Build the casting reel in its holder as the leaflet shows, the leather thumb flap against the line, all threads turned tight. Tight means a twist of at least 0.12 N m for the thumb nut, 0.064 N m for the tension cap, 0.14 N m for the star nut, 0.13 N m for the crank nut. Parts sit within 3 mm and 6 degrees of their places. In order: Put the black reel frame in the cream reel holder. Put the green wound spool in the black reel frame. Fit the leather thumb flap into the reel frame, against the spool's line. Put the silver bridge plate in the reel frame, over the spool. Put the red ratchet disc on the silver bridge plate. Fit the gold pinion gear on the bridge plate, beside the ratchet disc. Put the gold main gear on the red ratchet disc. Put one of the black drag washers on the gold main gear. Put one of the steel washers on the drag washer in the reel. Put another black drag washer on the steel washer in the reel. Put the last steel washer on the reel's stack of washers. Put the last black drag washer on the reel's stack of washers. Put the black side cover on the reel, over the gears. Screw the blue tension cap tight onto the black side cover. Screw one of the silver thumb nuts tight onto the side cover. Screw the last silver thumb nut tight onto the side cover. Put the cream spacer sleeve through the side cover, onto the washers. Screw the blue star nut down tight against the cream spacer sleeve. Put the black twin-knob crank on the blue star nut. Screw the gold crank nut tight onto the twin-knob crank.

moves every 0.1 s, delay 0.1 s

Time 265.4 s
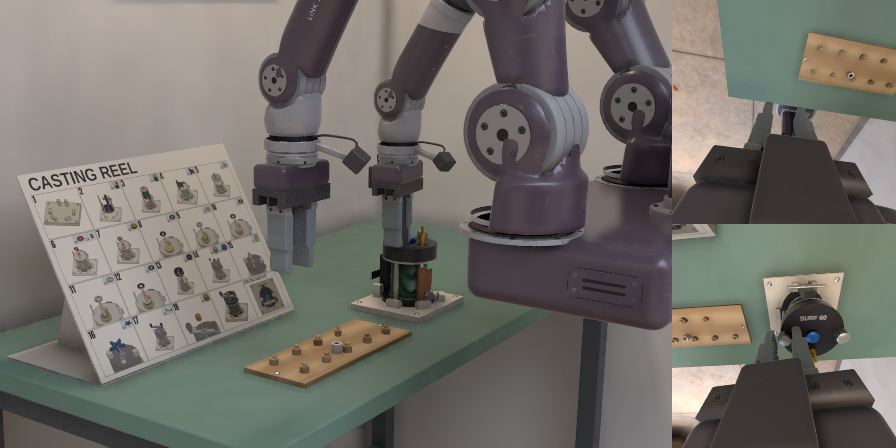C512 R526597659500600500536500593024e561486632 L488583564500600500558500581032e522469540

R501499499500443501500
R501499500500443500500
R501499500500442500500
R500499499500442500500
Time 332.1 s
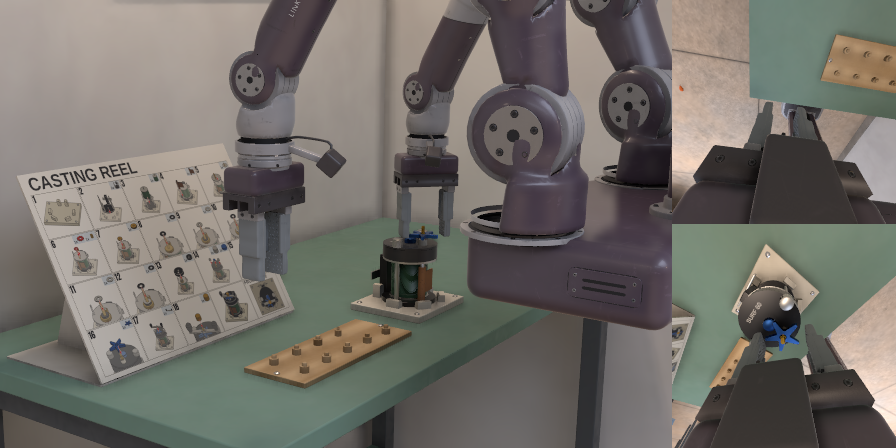C512 R537594664500600500595500532058e568482634 L481582550500600500558500581032e519468534

R501499500499443500500
R501499500499442500500
R501499500500442501500
R501499499500444501500
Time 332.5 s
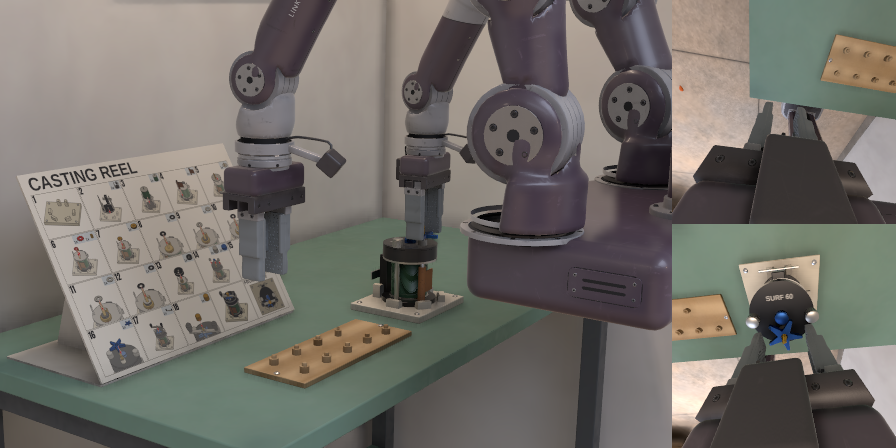C512 R537594664500600500540500592058e568482634 L481582550500600500558500581032e519468534

R501499499500444500500
R501499499500442500500
R501500499500443501500
R501500499500442501500
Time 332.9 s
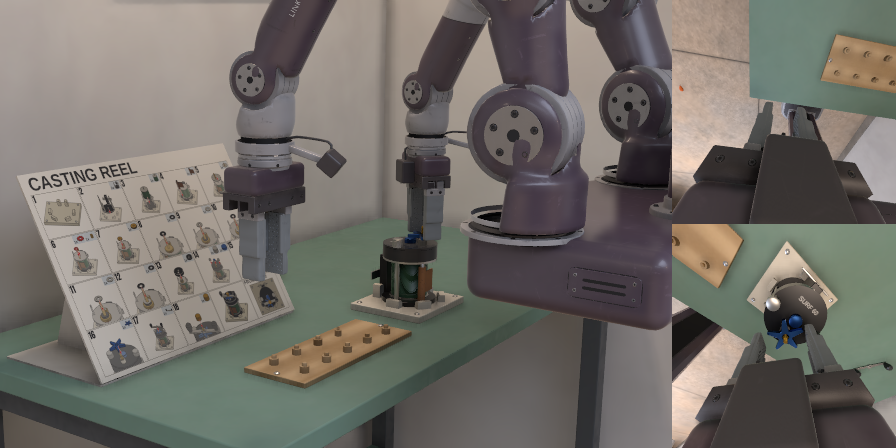C512 R537594664500600500460500592058e568482634 L481582550500600500558500581032e519468534

R501499500500443500500
R501498500500445500500
R500499499500460501500
R500499499500476501500
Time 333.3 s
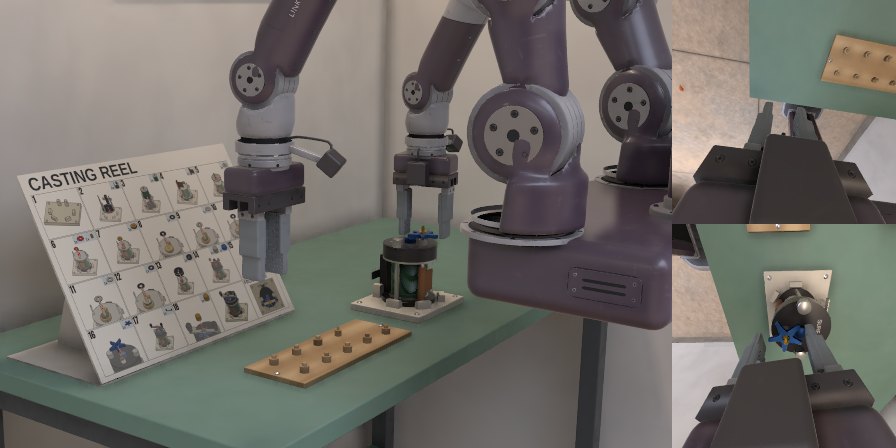C512 R537594664500600500406500533058e568482634 L481582550500600500558500581032e519468534

R501499499500489500500
R501499500
hold
R501499500500501500496
